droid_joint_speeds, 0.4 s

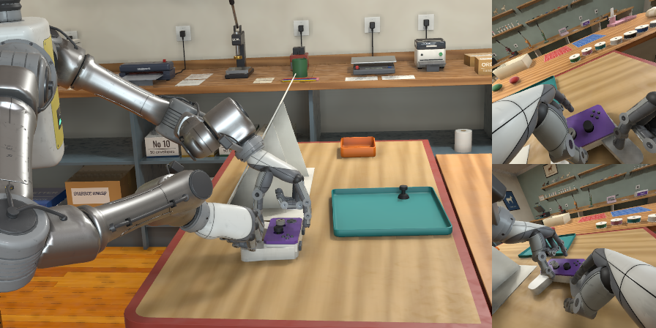R joints -10 66 -12 131 -147 37 -90, 452 -249 44, 27 68 -68, 93 -38 -1, 17, tips 15 27 134, 17 74 135, 7 47 80, -11 43 71. L joints 58 9 -72 100 25 -77 82, 544 -217 53, -9 -22 -97, -94 33 1, 51, tips 11 -5 134, 16 -97 136, 6 -47 80, -11 -43 71. Torso joints 753. Base. Camera 172 -1546 553, 21 94 -26, 97 -24 -6

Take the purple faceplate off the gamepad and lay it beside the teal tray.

[-0.01, -0.05, -0.06, -0.07, -0.05, -0.06, -0.03, 0.83, 0.000, 0.000, 0.000, 0.000, 0.000, 0.000, 0.000, 0.000, 0.000, 0.000, 0.000, 0.000, 0.00, -0.02, -0.06, -0.08, -0.02, 0.08, 0.03, 0.50, 0.000, 0.000, 0.000, 0.000, 0.000, 0.000, 0.000, 0.000, 0.000, 0.000, 0.000, 0.000, 0.000, 0.000, 0.000, 0.000]
